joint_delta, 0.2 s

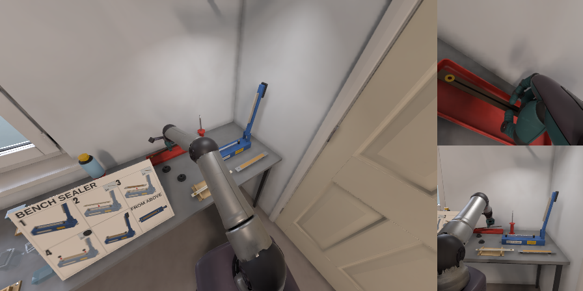R joints -12 69 13 40 -19 36 12, 794 234 787, -2 1 -100, 97 23 -2, 5, tips 18 33 106, 18 60 109, 6 45 62, -10 43 56, -22 42 51. Torso joints 568. Base. Camera 23 130 1460, 71 -22 -67, -29 -96 0

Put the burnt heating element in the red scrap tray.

R499490482556492422527495t500503497i501493496m500499501r500500500l500500500 B500500500
